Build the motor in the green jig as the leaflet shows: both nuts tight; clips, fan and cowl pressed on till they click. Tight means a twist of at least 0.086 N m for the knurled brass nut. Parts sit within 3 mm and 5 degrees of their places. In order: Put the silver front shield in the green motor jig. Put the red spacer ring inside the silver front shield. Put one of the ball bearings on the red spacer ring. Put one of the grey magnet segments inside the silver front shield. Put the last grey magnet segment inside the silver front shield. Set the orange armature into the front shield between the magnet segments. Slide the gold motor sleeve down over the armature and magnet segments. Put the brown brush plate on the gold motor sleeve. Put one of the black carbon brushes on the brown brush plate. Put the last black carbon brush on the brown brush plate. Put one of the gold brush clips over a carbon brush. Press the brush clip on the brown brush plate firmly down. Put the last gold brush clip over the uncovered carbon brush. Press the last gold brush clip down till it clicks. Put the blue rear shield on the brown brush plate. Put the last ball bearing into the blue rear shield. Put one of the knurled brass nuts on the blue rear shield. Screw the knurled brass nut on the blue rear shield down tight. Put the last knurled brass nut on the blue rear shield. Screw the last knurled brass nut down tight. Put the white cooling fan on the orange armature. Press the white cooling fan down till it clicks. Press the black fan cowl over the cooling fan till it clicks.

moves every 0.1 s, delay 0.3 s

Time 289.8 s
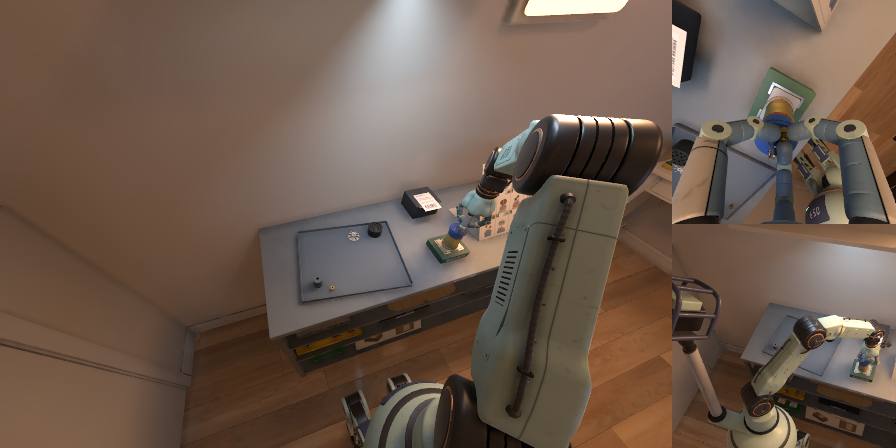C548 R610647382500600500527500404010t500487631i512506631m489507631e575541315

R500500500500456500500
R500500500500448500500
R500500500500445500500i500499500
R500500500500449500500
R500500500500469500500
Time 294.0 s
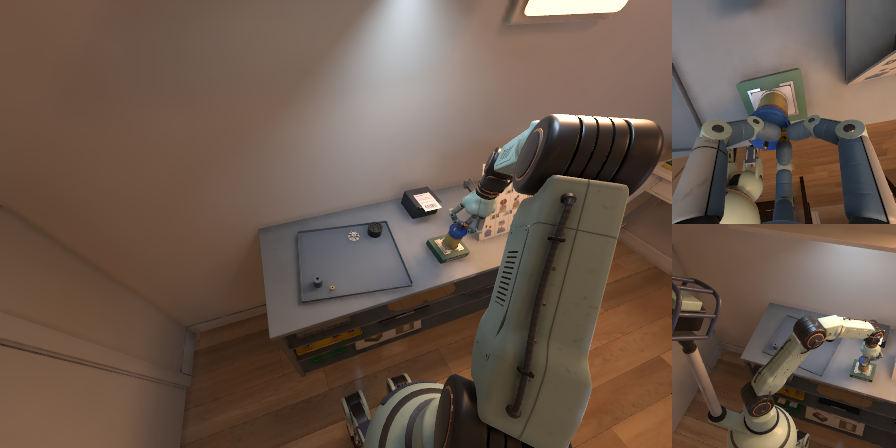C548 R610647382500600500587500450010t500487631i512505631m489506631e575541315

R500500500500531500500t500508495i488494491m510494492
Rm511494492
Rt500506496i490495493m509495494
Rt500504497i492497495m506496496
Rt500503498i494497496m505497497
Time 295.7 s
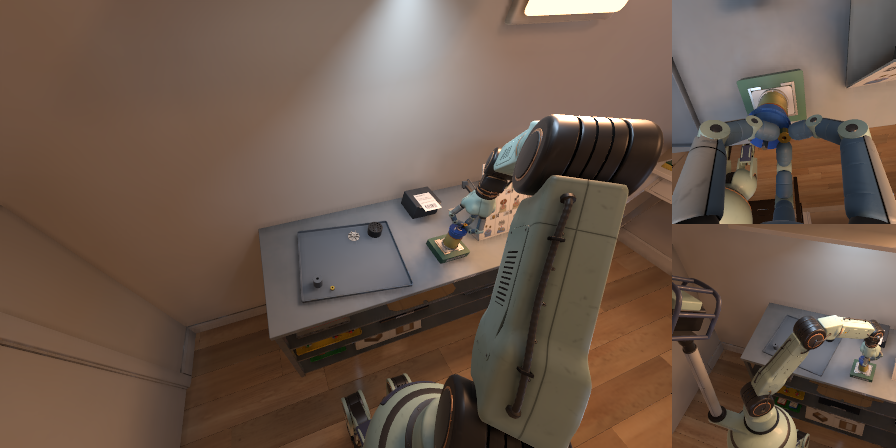C548 R610648382500600500596500472013t500486631i513507631m488507631e575541315

Rt500502501i497499501m498501501
R500500500500501500500t500504498i493498496m506497497
R500500500500504500500t500509494i486494490m513492491
R501500499500517500500t500509493i487493489m513492490
R500500499500531500500t500506496i490495493m510494493
R500500500500544500500t500507496
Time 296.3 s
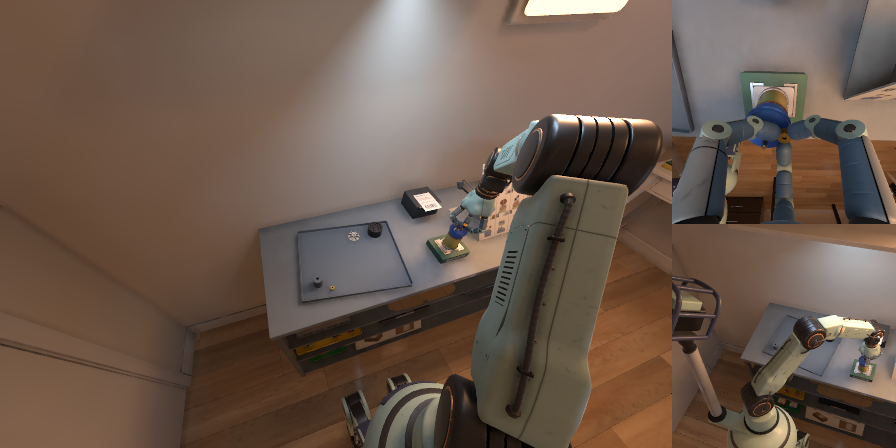C548 R610648382500600500598500481010t500487631i512506631m488507631e575541315

R500500500500551500500t500507495i488494491m510493492
R500500499501554500500t500508494i487494490m511493491
R500500499501551500500
R500500500500531500500t500508495i487494491m511493492
R500500500500511500500i488494491
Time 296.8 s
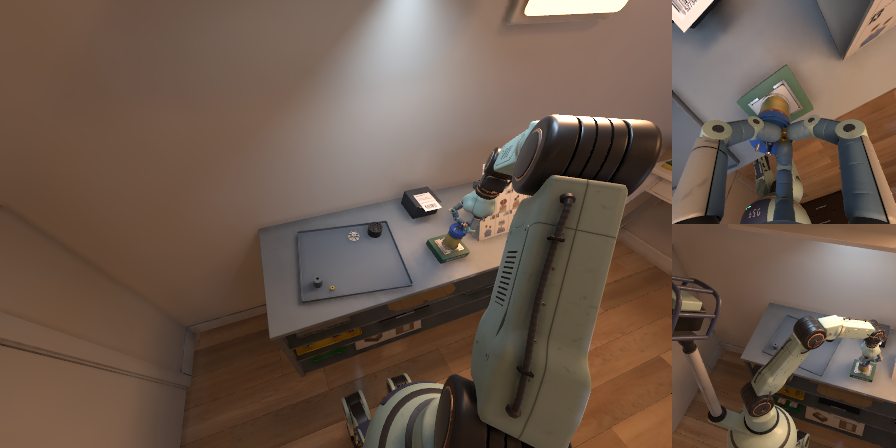C548 R610648382500600500561500421009t500488631i512505631m489507631e575541315

Rt500506496i490495493m509494494
Rt500505497i492497495m506495496
Rt500504498i493497496m505496497
R500500500500499500500t500501499i498499499m502499499
R500500500500496500500t500499500i501501500m499501500
R500500500500483500500t500499500
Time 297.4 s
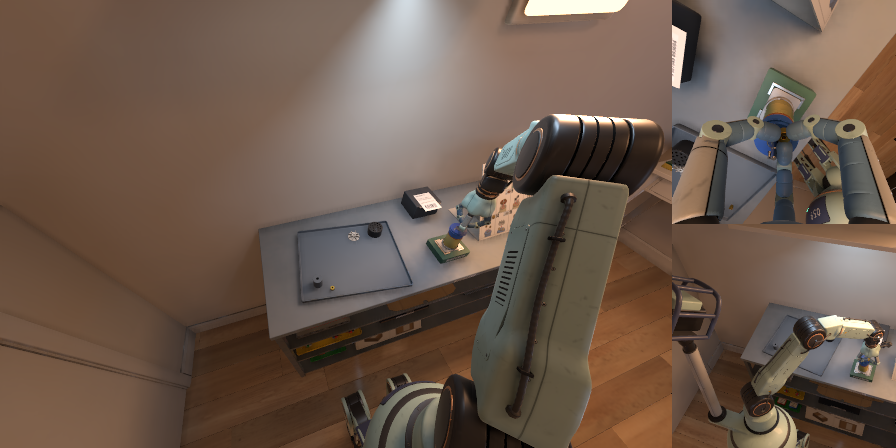C548 R610648382500600500527500404010t500487631i512505631m489507631e575540315

R500500500500469500500
R500500500500456499500
R500500500500448499500
R500500500499446500500t500500499
R500500500499450500500
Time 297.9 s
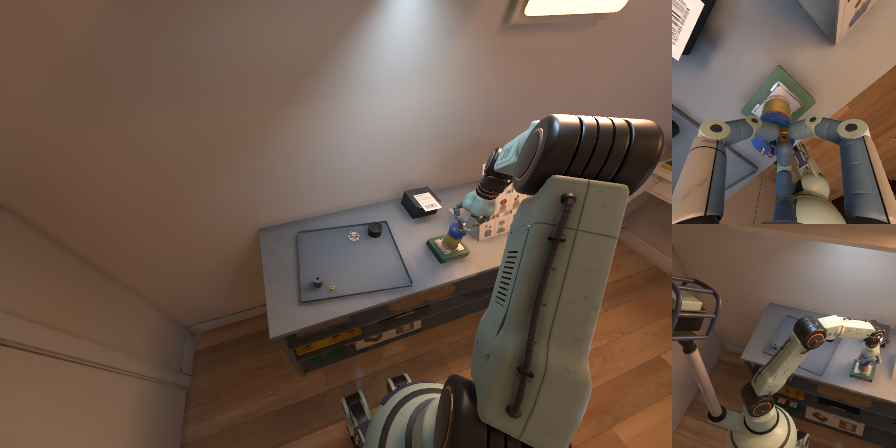C548 R610647382500600500557500418013t500486631i513506631m488508631e575541315

R500501500500469500500
R500500500500489500500
Ri500499500
Ri500499499
Rt500503502i497500501m498500501
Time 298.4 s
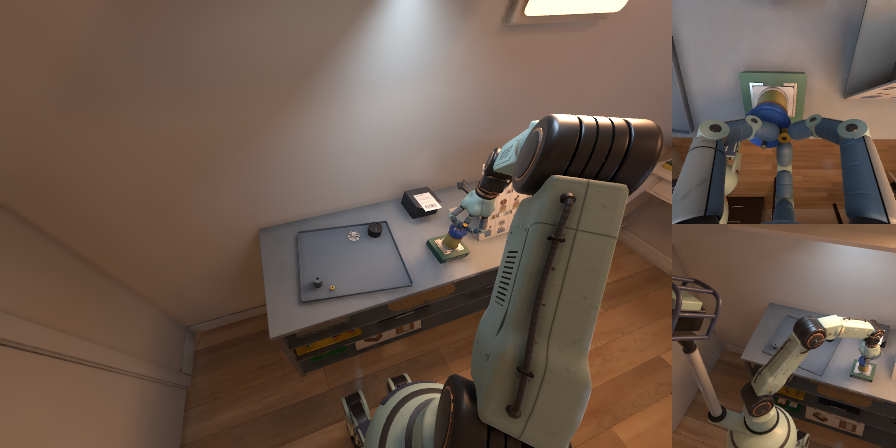C548 R610648382500600500598500482013t500486631i513506631m488508631e575540315

R500500500500501500500t500502500i495499498m504497498
R500500500500504500500t500506497i490496494m509494494
R500501499500517500500t500506495i490495492m511494493
R500501499500531500500t500506495i490494492m510494493
R500500500500544500500
R500500500501552500500t500507495i488495492m510494493
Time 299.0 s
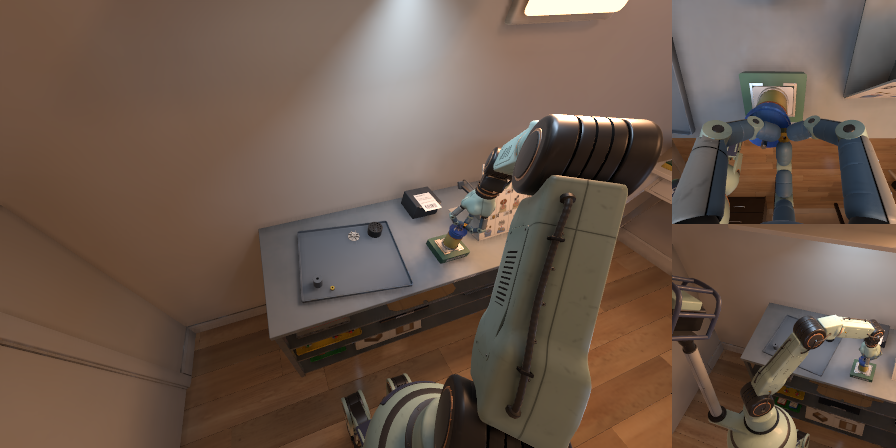C548 R610647382500600500597500476010t500487631i511505631m489507631e575541315

R500500500501554500500t500508495i487494491m511493492
R500500500500551500500t500508494i487494490
R500500500500531500500
Ri488494491m511494492
R500500500500502500500t500506496i490495493m508495494
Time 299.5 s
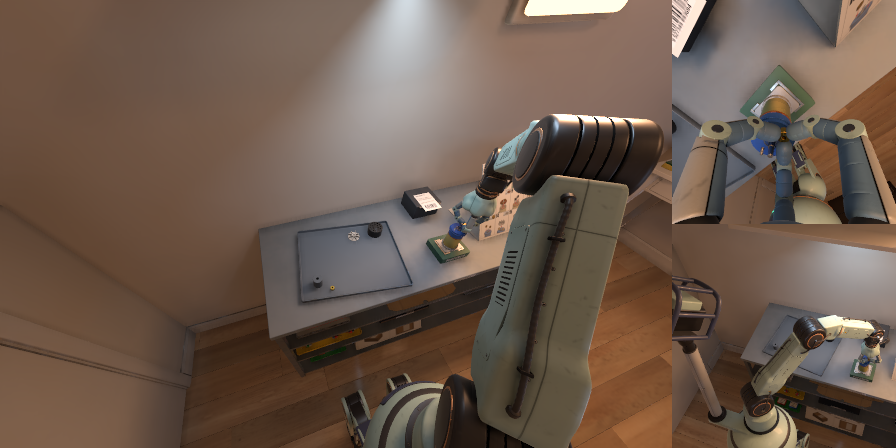C548 R610647382500600500545500410009t500487631i512505631m489506631e575540315

Rt500504497i493497495m506496496
hold
Rt500503498i494497496m504497497
R500501500500499500500t500501499i498499499m502499499
R500501500500495500500t500499500i501501500m499501500
R500501500500483500500t500499500
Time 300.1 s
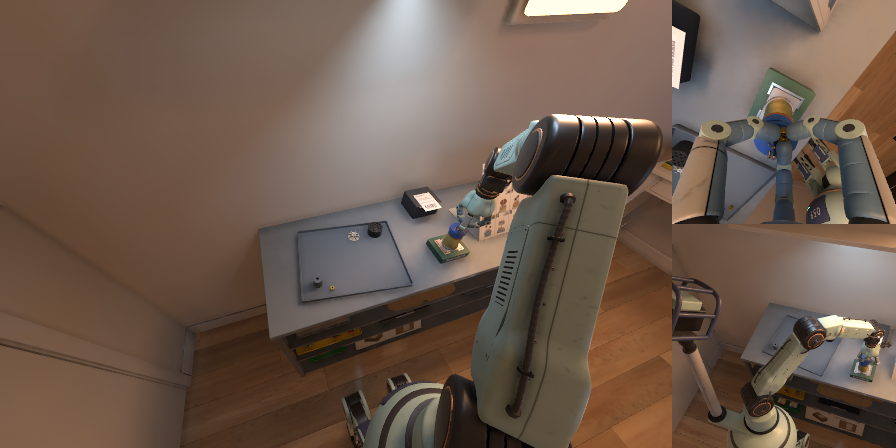C548 R610647382500600500527500404010t500487631i512505631m489506631e575541315

R500500500500469500500
R500500500500456500500
R500500500500448500500
R500500500500446500500
R500500500500450500500i500499500
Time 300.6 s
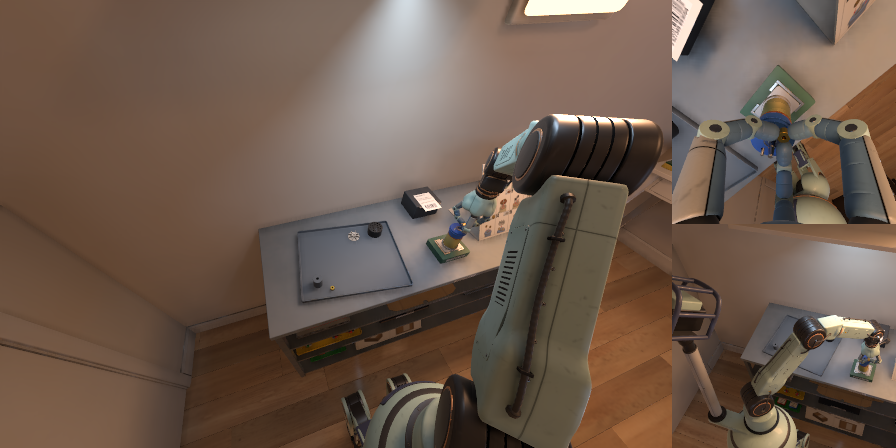C548 R610648382500600500557500418013t500485631i513506631m488507631e575541315

R500500500500469500500
R500500500500489500500
hold
hold
R500500500500501500500t500503502i500502501m498501502
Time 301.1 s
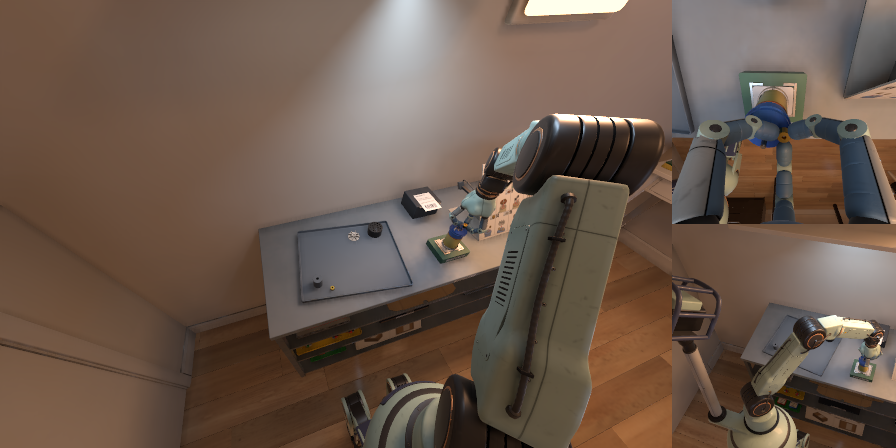C548 R610648382500600500598500482013t500485631i513506632m488507631e575540315

R500500500500504500500t500504498i493498496m505497497
R500500500500517500500t500509494i486494490m513492491
R500501500500531500500t500512491i483490486m517490486
R500500500500544500500t500509494i486493490m513492490
R500500500500552500500
R500500500500555500500
